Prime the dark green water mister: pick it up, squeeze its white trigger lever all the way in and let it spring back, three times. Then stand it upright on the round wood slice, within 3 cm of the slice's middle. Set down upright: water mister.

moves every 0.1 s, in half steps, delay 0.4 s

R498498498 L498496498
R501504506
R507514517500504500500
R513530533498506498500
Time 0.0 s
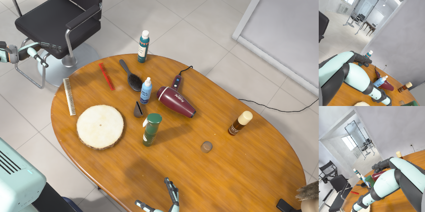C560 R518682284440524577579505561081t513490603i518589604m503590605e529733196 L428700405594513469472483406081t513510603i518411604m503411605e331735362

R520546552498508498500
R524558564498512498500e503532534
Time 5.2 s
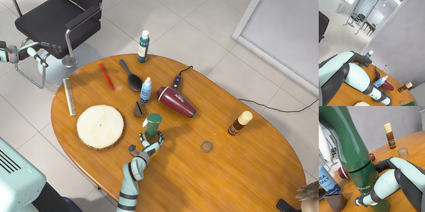C560 R526766363485538591599500516067t513500605i518580606m504580605e496775249 L428701406594513469472483406081t513510603i518411604m503411605e331735362

Rt500504500i500497500m500495500
Rt500504500i500497500m500495500
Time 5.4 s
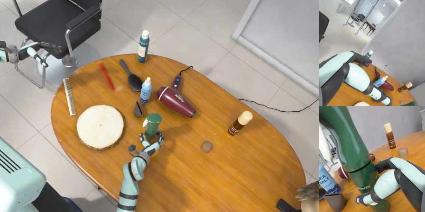C560 R526766363485538591599500516062t513503605i518578606m504577605e496775249 L428701406594513469472483406081t513510603i518411604m503411605e331735362

Rt500504500i500496500m500500499
Rt500499500m500501500
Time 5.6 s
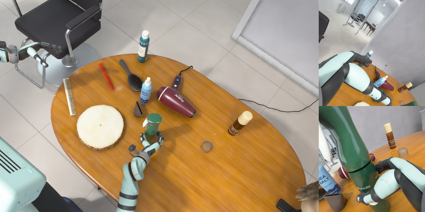C560 R526766363485538591599500516057t513506605i518576606m504574605e496775249 L428701406594513469472483406081t513510603i518411604m503411605e331735362

Rt500499500i500496500
Rt500501500i500501500m500499500
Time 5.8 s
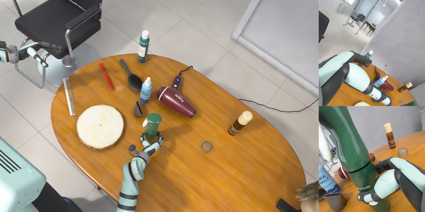C560 R526766363485538591599500516052t513508605i518574606m504572605e496775249 L428701406594513469472483406081t513510603i518411604m503411605e331735362

Rt501515498i500492499m500494499
Rt502530493i500483497m500490498
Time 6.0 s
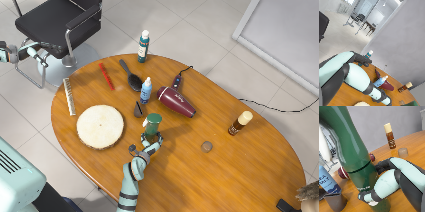C560 R526766363485538591599500516050t513509605i518572606m504571605e497775249 L428701406594513469472483406081t513510603i518411604m503411605e331735362

R498494498t503538488i499475495m500486497
R500478498
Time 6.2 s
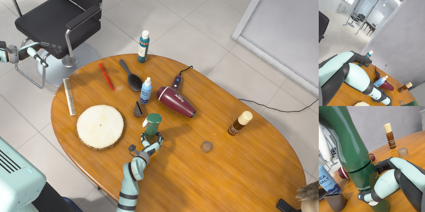C560 R526766363485538591599500516050t513509605i518571606m504572605e496775249 L428701406594513469472483406081t513510603i518411604m503411605e331735362

R498458498500498500500t503537488i499474494m500484497
R490434499500494500500
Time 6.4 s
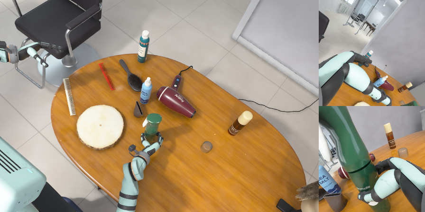C560 R526766363485538591599500516048t513510604i518571606m504571605e496775249 L428701406594513469472483406081t513510603i518411604m503411605e331735362

R478414504502488500500t505537487e526482524 L500496496
R455422510502478500500e532478525 L507498493504504502500
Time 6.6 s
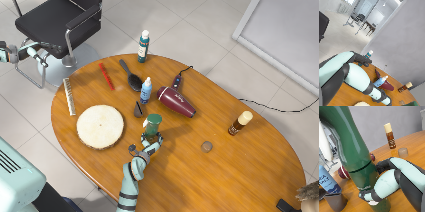C560 R525766363485538591599500516045t513512604i518569605m503570605e496775250 L428701406594513469472483406081t513510603i518411604m503411605e331735362

R436444517500470500500e530478521 L515500485507508507500
R428468520500464500500e529480515 L526504480511512511500
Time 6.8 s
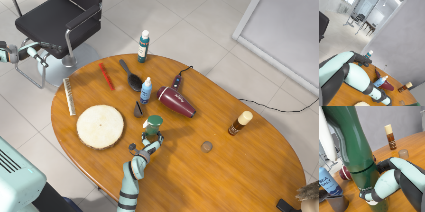C560 R525762363484538591599500517044t512513604i517569605m503570605e497774251 L428701406594513469472483406081t513510603i518411604m503411605e331735362

R424486521500462500500e525482510 L536506473515516513500
R426494520500462500500e525482510 L545506470519518516500
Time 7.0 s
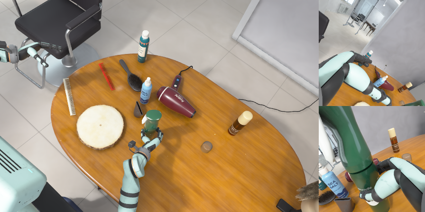C560 R523753363481537591598500521044t511512604i517568605m503570605e500772253 L428700406594513469472483406081t513510603i518411604m503411605e331735362

R426496520502462500500e527480514 L547506468521520518500
R424498521500462502500e527478518 L547508466521522518500
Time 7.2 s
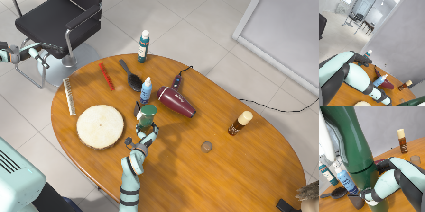C560 R515747365471538588595500532044t512512604i517568605m503570605e503770256 L430701404593516467469484406081t513510603i518411604m503411605e331734363

R424496521500462502500e524474524 L547508466519522518500
R426496522500464500500e522472528 L545506468519520516500
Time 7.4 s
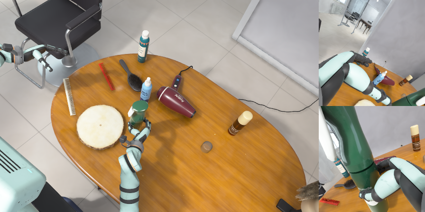C560 R506746368458538583589500545044t512512604i517568605m503570605e505768257 L434702402590523462464488407081t513510603i518411604m503411605e333733365

R428496520500464500500e521470532 L543506470519518516500
R436496517500468500500e517472530 L538506473517516514500
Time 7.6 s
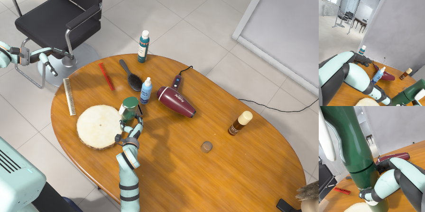C560 R498746370447538576582499557044t512512604i517568605m503570605e508766259 L439704399585532458458492410081t513510603i518411604m503411605e336730369

R451496514502476500500e514474527 L530502477513514511500
R465496509502482502500e510480521 L522500482509510509500
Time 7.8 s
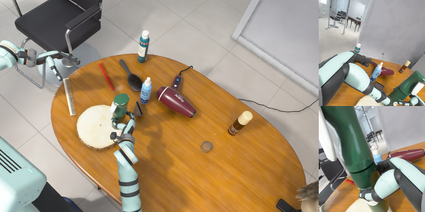C560 R489746373437537568573500568044t512512604i517568605m503570605e510764261 L444706395579541453451495413081t513510603i518411604m503411605e339727372

R476496504500488502500 L513500487506506505500
R488496501500494500500 L507498493
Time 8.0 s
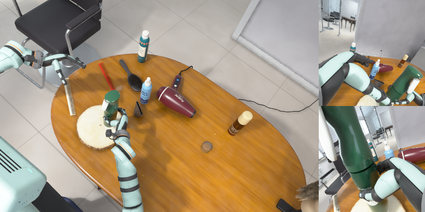C560 R480746375428538558563500578044t512512604i517568605m503570605e512761265 L449707392572549451445498416081t513510603i518411604m503411605e343724376

hold
hold
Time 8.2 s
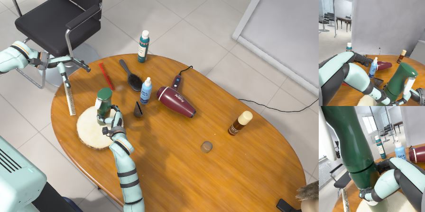C560 R474746376423538551555500583044t512512604i517568605m503570605e513758268 L452708390567554450441500420081t513510603i518411604m503411605e347723378

hold
hold
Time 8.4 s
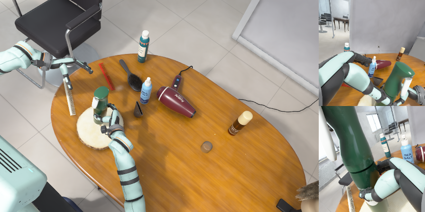C560 R471746377420537547551500586044t512512604i517568605m503570605e513757269 L454709389565557449439500421081t513510603i518411604m503411605e348722379

hold
L499494494
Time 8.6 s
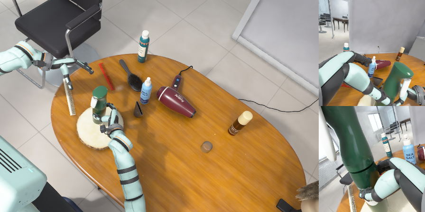C560 R470746377420537547550500586044t512512604i517568605m503570605e513757270 L454708389565557449438500421081t513510603i518411604m503411605e349722379

L499494492
hold
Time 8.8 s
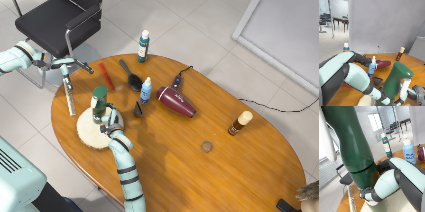C560 R470746377420537547550500586044t512512604i517568605m503570605e513757270 L454708389565557449438500421081t513510603i518411604m503411605e349722379

L500496496
hold
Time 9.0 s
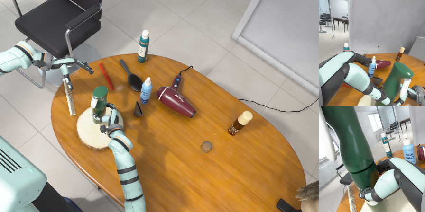C560 R471746377420537547550500586044t512512604i517568605m503570605e513757270 L454708389565557449438500421081t513510603i518411604m503411605e349722379

Lt500498501i500502501m500502500
L511502489502500504500t500497501m500501500
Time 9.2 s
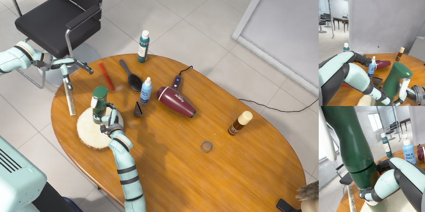C560 R471746377420537547550500586044t512512604i517568605m503570605e513757270 L454708388565557449438500421081t513510603i518411604m503411605e348722379

L526510480503502506500t500486504i500509503m500505501
L545522468505504508500t500497501i500503501m500504500
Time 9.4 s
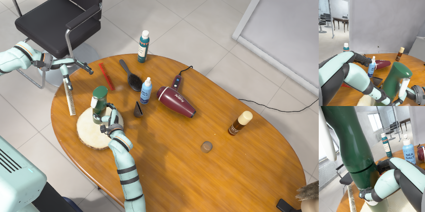C560 R471746377420537547550500586044t512512604i517568605m503570605e513757270 L454708388565557449438500421081t513510603i518411604m503411605e348722379

L558534459505504510500t500488503i500507502
L554538459503502508500t500504499i500498499m500500499
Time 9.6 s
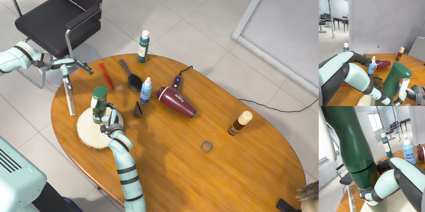C560 R471746377420537547550500586044t512512604i517568605m503570605e513757270 L454708388565557449438500421081t513510603i518411604m503411605e348722379

L544536462t500496501i500502500m500501500e546530504
L531526469502500500500t500487501i500507501m500505500
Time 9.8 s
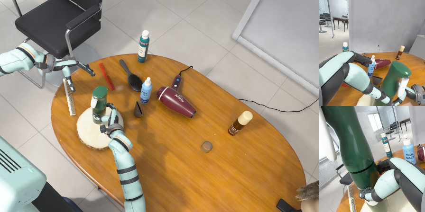C560 R470746377420537547550500586044t512512604i517568605m503570605e513757270 L457710386563559450438499422081t513507604i518414605m503412605e351721380

L518516477t500504499i500496499m500501500
L509508487t500498500i500497499m500503500
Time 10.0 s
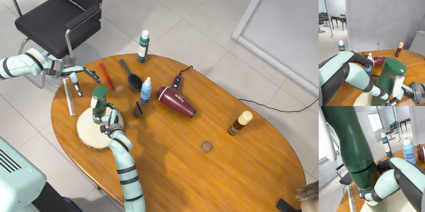C560 R470746377420537547550500586044t512512604i517568605m503570605e513757270 L463714382560563450437498423074t513502606i518417606m503415605e357721382

Lt499510498i500491497m500497500
Lt499506498i500495498
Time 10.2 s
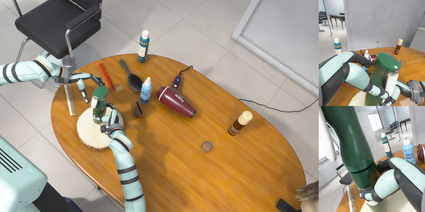C560 R471746377420537547550500586044t512512604i517568605m503570605e513757270 L469719379558564450437497423072t513502606i518419607m503415605e361724383

Lt500507498i500496499
Lt500501499i500502500m500503500
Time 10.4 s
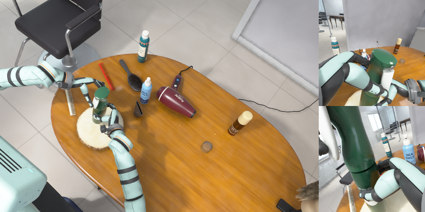C560 R471746377420537547550500586044t512512604i517568605m502570605e513757270 L471721376558564450436498423064t514498606i518423608m504418605e363726383

Lt500495500i500506500m500505500
hold
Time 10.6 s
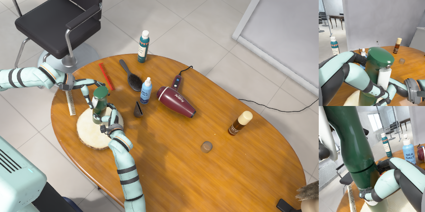C560 R471746377420537547550500586044t512512604i517568605m502570605e513757270 L471721376558564450436498423070t513501606i518419606m504418605e364726383

Lt500494500i500504500m500505500
Lt500495500i500505500m500505500
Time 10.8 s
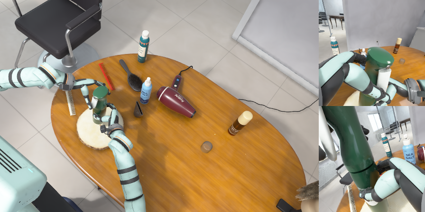C560 R471746377420537547550500586044t512512604i517568605m503570605e513757270 L471721376558564450436498423078t513506605i518415605m503416605e364726383

Lt500495500i500506500m500505500
Lt500499500m500505500
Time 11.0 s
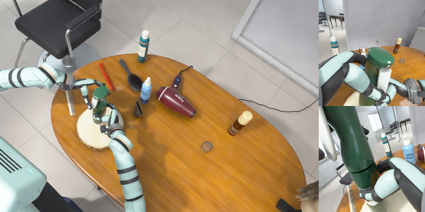C560 R471746377420537547550500586044t512512604i517568605m503570605e513757270 L471721376558564450436498423074t513505604i518418606m504418605e364726383

Li500505500m500501500
Lt500494500i500503500m500501500
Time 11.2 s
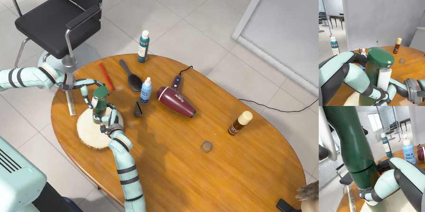C560 R471746377420537547550500586044t512512604i517568605m503570605e513757270 L471721376558564450436498423067t513501605i518421605m504421605e364726383

Lt501481500i500509500m500504500
Lt501469497i500516499m500509499
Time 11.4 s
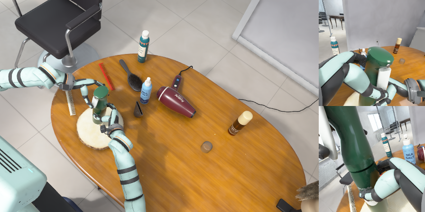C560 R471746377420537547550500586044t513512604i517568605m503570605e513757270 L471721376558564450436498423062t513499604i518425605m504424605e364726383

Rt502537487m502485496 Lt502467496i499520498m500511499
Lt503471495i499522497m500514498
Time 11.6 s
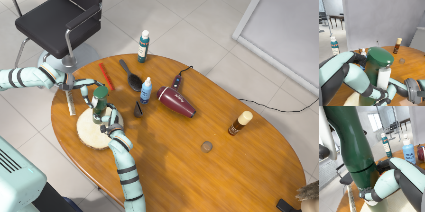C560 R471746377420537547550500586044t513512604i517568605m503570605e513757270 L471721376558564450437498423062t513500604i518426605m504425605e364726383

Lt504473493i499524495m500516497
Lt504472493
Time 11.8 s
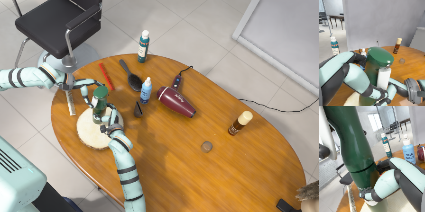C560 R471746377420537547550500586044t513512604i517568605m503570605e513757270 L471721376558564450437498423059t513498604i518427605m504425605e364726383

Li499522496m500514498
Lt505470493m500512498
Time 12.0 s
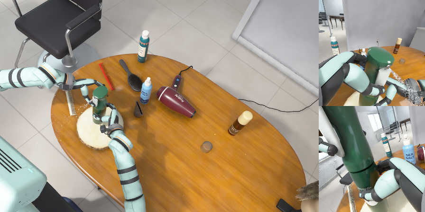C560 R471746377420537547550500586044t513512604i517568605m503569605e513757270 L471721376559564450437498423049t512489605i518429605m504427605e364727383

Lt504475496i499516498m500509499
Lt501490499i500506499m500504499
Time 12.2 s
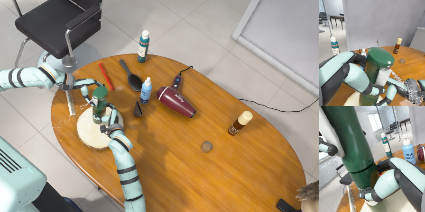C560 R471746377420537547551500586044t512512604i517568605m504569605e513757270 L471721376559564450437498423048t511490605i518430605m503428605e364727383

Lt500501500i501500500m500499500
Lt500501500i500499500
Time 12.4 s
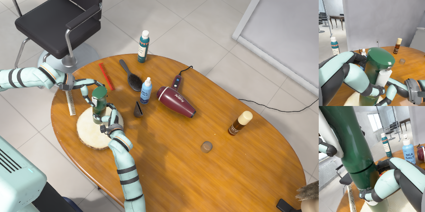C560 R471746377420537547551500586044t512512604i518568605m504569605e513757270 L471721376559564451437498423048t511491605i518432605m503430605e364727383

Lt500501500i500499500m500499500
Lt500498500i500499500m500499500
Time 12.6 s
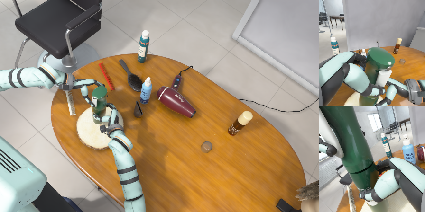C560 R471746377420537547551500586044t512512604i518568605m504569605e513757270 L471721376559564451437498423048t511491605i518432605m503429605e364727383

Lt499500500i500496500m500496500
Lt500504500i500491500m500490500
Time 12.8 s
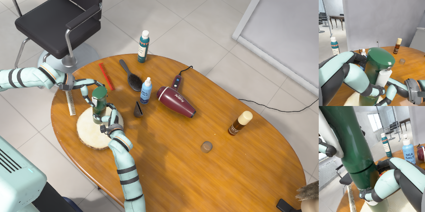C560 R471746377420537547551500586044t512512604i518568605m504569605e513757270 L471721376559564451437498423051t511493605i518430605m503428605e364727383

Rt504538487i499476495 Li499490500m500490500
Li499495500m500495500
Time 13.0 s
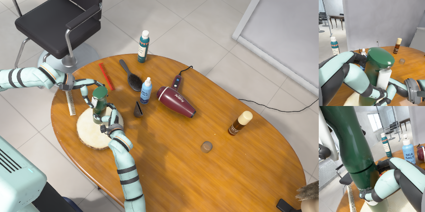C560 R471746377420537547551500586044t512512604i518568605m504569605e513757270 L471721376559564450437498423058t512498604i518428605m503427605e364727383

Lt501500500m500501500
Lt501499500i500502500m500503500
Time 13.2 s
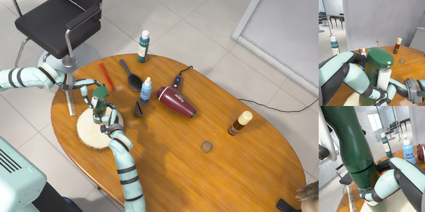C560 R471746377420537547551500586044t512512604i517568605m504569605e513757270 L471721376558564450437498423061t512500604i518427605m503425605e364726383

hold
Lt500499500
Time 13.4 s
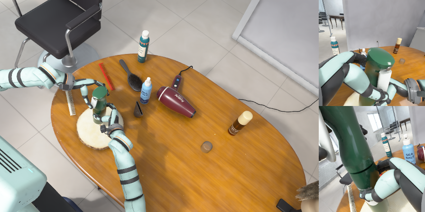C560 R471746377420537547550500586044t511512604i517568605m504569605e513757270 L471721376558564450437498423071t512503604i518420605m503418605e364726383

hold
Lt500496500i500503500m500502500
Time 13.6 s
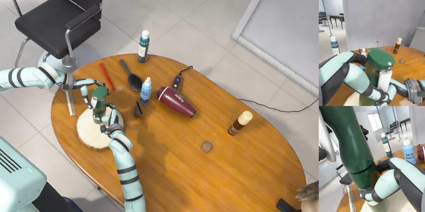C560 R471746377420537547550500586044t511512604i517568605m504570605e513757270 L471721376558564450437498423073t512503604i517419605m503417605e364726383

Lt500493500i500506500m500505500
Lt500498500m500505500
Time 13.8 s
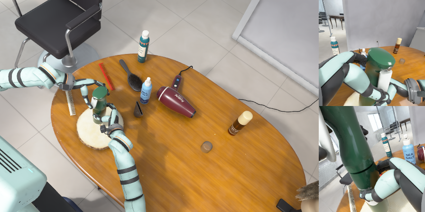C560 R471746377420537547550500586044t511512604i517568605m504570605e513757270 L471721376558564450437498423071t513503604i517420605m503419605e364726383

Li500506500m500505500
Li500506500m500505500
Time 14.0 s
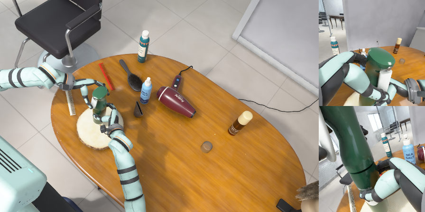C560 R471746377420537547550500586044t512512604i517568605m504570605e513757270 L471721376558564450436498423070t513502604i518420605m503419605e364726383

Lm500505500
Li501500500m500505500
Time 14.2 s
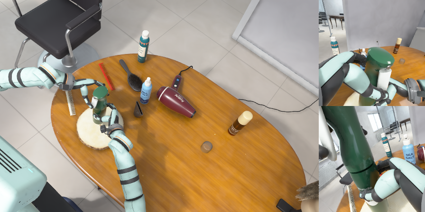C560 R471746377420537547550500586044t512512604i517568605m504569605e513757270 L471721376558564450436498423064t513500604i517424605m503422605e364726383

Lt500493501i500503500m500501500
Lt500480500i500510499m500504499
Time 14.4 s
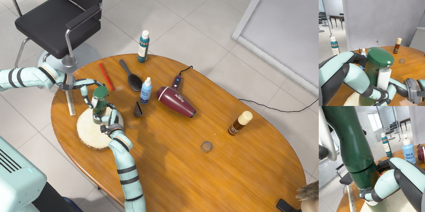C560 R471746377420537547550500586044t512512604i517568605m504569605e513757270 L471721376558564450436498423062t513501604i517427605m503425605e364726383

Lt501469498i499518498m500508499
Lt502466496i499520497m500510498
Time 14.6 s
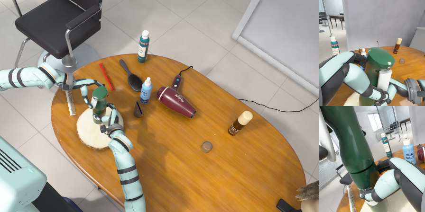C560 R471746377420537547550500586044t512512604i517568605m504569605e513757270 L471721376558564450437498423061t513502604i518429605m503427605e364726383

Rt505538487m500485497 Lt503470495i499522496m500513498
Lt504472494i499523495m500514497
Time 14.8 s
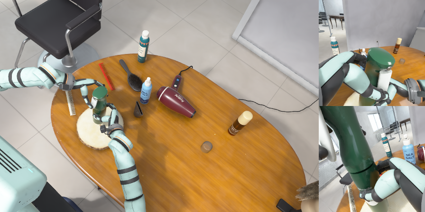C560 R471746377420537547550500586044t512512604i517568605m504569605e513757270 L471721376558564450437498423060t513501604i518429605m503427605e364726383

hold
Lm501513498
